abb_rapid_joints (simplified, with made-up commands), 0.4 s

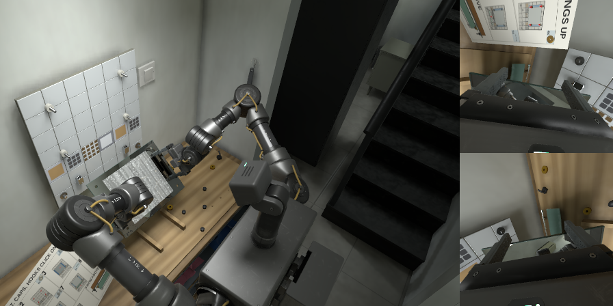R joints 116 33 -115 125 -73 -29 93, 576 -248 267, 65 -7 -76, -76 4 -65, 109. L joints 119 8 -120 113 -66 -23 -78, 593 92 269, 66 1 -76, 76 -4 65, 110. Torso joints 758. Base. Camera -57 506 1315, 31 -64 -70, -84 -54 12
T_ROB_R: MoveAbsJ [115.6,33.5,-114.9,125.2,-73.2,-29.3,93.5], v10, fine, tool0;
T_ROB_R: g_MoveTo 108.8;
T_ROB_L: MoveAbsJ [119.5,7.7,-119.9,113.5,-65.5,-22.5,-78.4], v10, fine, tool0;
T_ROB_L: g_MoveTo 110.0;
Set_torso [757.9];
Set_base [0.0,0.0,0.0];

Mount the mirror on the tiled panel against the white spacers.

T_ROB_R: MoveAbsJ [118.0,31.9,-112.9,123.4,-73.7,-42.8,93.3], v300, fine, tool0;
T_ROB_L: MoveAbsJ [122.9,8.3,-120.1,112.3,-65.1,-36.0,-79.5], v300, fine, tool0;
